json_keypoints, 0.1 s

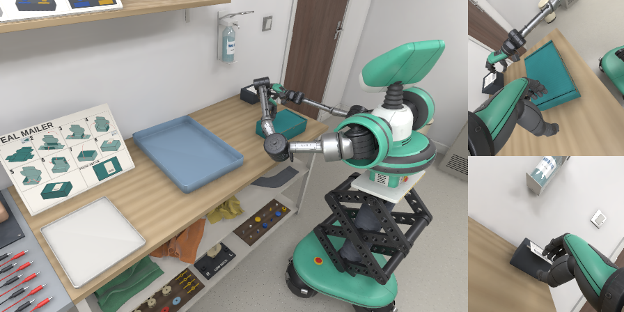R 837 -158 857, 74 4 -67, 67 5 74, 33, tips 15 23 125, 21 71 125, 4 71 125, -12 72 122, -27 74 109. L 566 139 908, -4 18 -98, -16 97 18, 72, tips 15 -3 124, 21 -90 126, 4 -90 125, -13 -91 121, -28 -92 108. Base. Camera -244 1136 1643, 57 -55 -61, -66 -75 5
{"right": {"points": [748.4, -162.7, 938.1, 819.0, -159.1, 837.6, 854.7, -156.3, 876.8], "thumb": [15.0, 23.0, 124.5], "index": [21.0, 71.0, 125.0], "middle": [3.7, 71.1, 125.4], "ring": [-12.4, 71.6, 121.6], "little": [-27.4, 73.6, 109.2]}, "left": {"points": [570.8, 117.1, 1026.2, 558.8, 183.1, 916.6, 573.8, 94.2, 899.9], "thumb": [14.7, -3.5, 124.1], "index": [21.1, -89.9, 125.6], "middle": [4.0, -90.5, 125.3], "ring": [-12.6, -90.9, 121.5], "little": [-27.5, -92.1, 108.2]}, "base": [0.0, 0.0, 0.000]}

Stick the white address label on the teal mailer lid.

{"right": {"points": [766.1, -160.1, 938.9, 836.5, -156.7, 838.2, 872.4, -153.9, 877.6], "thumb": [15.1, 22.7, 124.6], "index": [21.0, 71.3, 125.3], "middle": [4.2, 70.9, 125.5], "little": [-27.5, 72.9, 109.2]}, "left": {"points": [570.9, 117.4, 1026.1, 558.9, 183.2, 916.5, 573.9, 94.5, 899.8], "thumb": [14.8, -3.3, 124.1], "index": [21.1, -90.0, 125.6], "middle": [4.0, -90.6, 125.7], "ring": [-12.6, -90.8, 121.4], "little": [-27.6, -92.1, 108.0]}}
